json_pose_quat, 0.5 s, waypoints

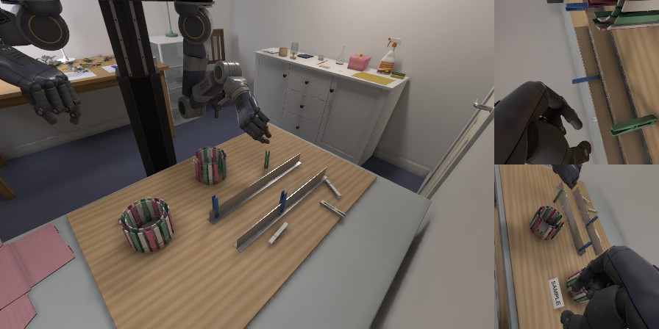R 404 -169 250, 0 1 -100, 36 93 0, 14, tips 15 26 124, 15 68 125, 7 44 74, -10 41 66, -21 39 59. L 450 297 128, 49 62 -62, -79 61 -1, 7, tips 16 -32 123, 16 -64 124, 6 -43 73, -10 -40 64, -21 -39 58. Base. Camera 942 -14 473, -70 36 -61, 42 90 4
{"right": {"position": [0.404, -0.169, 0.250], "rotation": [0.000, -0.186, -0.983, -0.003], "gripper": 0.014, "thumb": [0.015, 0.026, 0.124], "index": [0.015, 0.068, 0.125], "middle": [0.007, 0.044, 0.074], "ring": [-0.010, 0.041, 0.066], "little": [-0.021, 0.039, 0.059]}, "left": {"position": [0.450, 0.297, 0.128], "rotation": [0.394, -0.396, 0.807, 0.190], "gripper": 0.007, "thumb": [0.016, -0.032, 0.123], "index": [0.016, -0.064, 0.124], "middle": [0.006, -0.043, 0.073], "ring": [-0.010, -0.040, 0.064], "little": [-0.021, -0.039, 0.058]}, "base": [0.000, 0.000, 0.000]}

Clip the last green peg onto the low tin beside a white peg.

{"right": {"gripper": 0.015, "thumb": [0.015, 0.027, 0.124], "index": [0.014, 0.068, 0.125], "middle": [0.006, 0.044, 0.074], "ring": [-0.010, 0.041, 0.065]}, "left": {"position": [0.450, 0.299, 0.128], "rotation": [0.324, -0.284, 0.897, 0.100], "gripper": 0.013, "thumb": [0.015, -0.026, 0.124], "index": [0.015, -0.067, 0.125], "middle": [0.006, -0.043, 0.074], "ring": [-0.010, -0.040, 0.066], "little": [-0.021, -0.039, 0.060]}}
